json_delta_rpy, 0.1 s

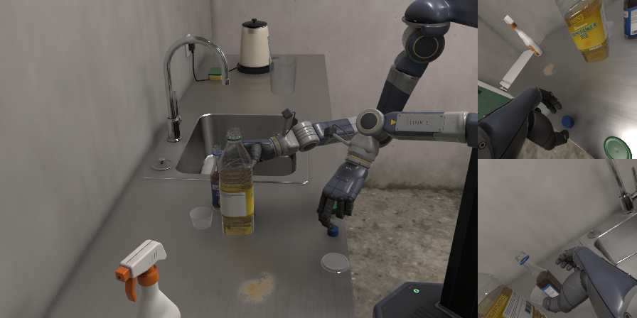R 662 -365 98, 92 30 -26, 33 -94 5, 70, tips 15 4 124, 21 90 126, 4 89 125, -12 90 122, -27 91 108. L 571 -77 49, 0 0 -100, -99 -12 0, 42, tips 15 -18 124, 24 -76 125, 6 -75 125, -10 -40 66, -21 -39 60. Camera 1326 551 729, -53 -70 -47, -79 62 -4

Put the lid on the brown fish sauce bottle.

{"right": {"position": {"x": 11.9, "y": 4.7, "z": -3.1}, "grip": 0.68, "thumb": {"thumb_x": -0.5, "thumb_y": 4.6, "thumb_z": -0.7}, "index": {"index_x": 0.0, "index_y": -2.1, "index_z": 0.0}, "middle": {"middle_x": 0.0, "middle_y": -4.1, "middle_z": 0.0}, "ring": {"ring_x": 0.0, "ring_y": -3.6, "ring_z": 0.1}, "little": {"little_x": 0.0, "little_y": -5.9, "little_z": 1.0}}, "left": {"position": {"x": -0.3, "y": -0.9, "z": -9.0}, "grip": 0.39, "thumb": {"thumb_x": -0.1, "thumb_y": -3.6, "thumb_z": -0.1}, "index": {"index_x": 0.0, "index_y": 4.9, "index_z": -0.3}, "middle": {"middle_x": 1.0, "middle_y": 4.2, "middle_z": 0.0}}}
